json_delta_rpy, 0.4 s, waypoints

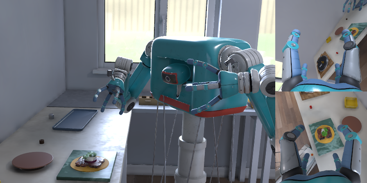R 370 -104 236, 53 43 -73, 5 -88 -48, 109, tips 0 -61 123, 61 0 123, 0 61 123, -61 0 123. L 303 359 396, 70 -70 -15, -71 -69 -11, 126, tips 0 73 123, 73 0 123, 0 -73 123, -73 0 123. Base. Camera 875 1075 569, -47 -86 -21, -88 48 2

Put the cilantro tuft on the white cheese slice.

{"done": true}
